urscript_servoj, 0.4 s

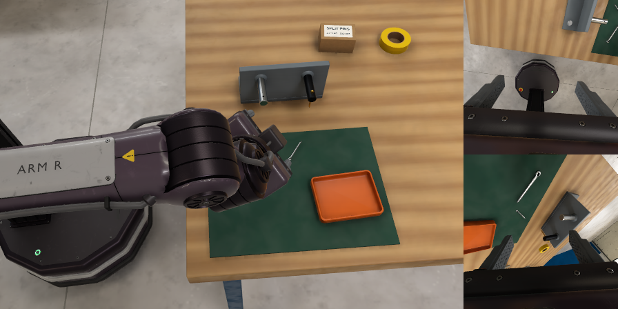R joints 73 61 -71 67 -66 29 74, 612 -332 138, 31 64 -70, -50 74 45, 86. L joints 154 -7 -146 84 -26 68 -171, 512 1 341, 0 0 -100, 0 -100 0, 110. Torso joints 747. Camera 539 -681 686, 3 52 -86, 99 -12 -4
servoj([1.2725, 1.0616, -1.2318, 1.1625, -1.1579, 0.5108, 1.2921]) # right
rq_move(56) # right
servoj([2.6813, -0.1198, -2.5431, 1.4670, -0.4535, 1.1894, -2.9768]) # left
rq_move(0) # left
set_torso([0.747])

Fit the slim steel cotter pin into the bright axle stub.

servoj([1.4302, 0.8678, -1.3918, 1.0177, -1.2845, 0.3128, 1.1613]) # right
rq_move(133) # right
servoj([2.6824, -0.1198, -2.5417, 1.4679, -0.4539, 1.1895, -2.9758]) # left
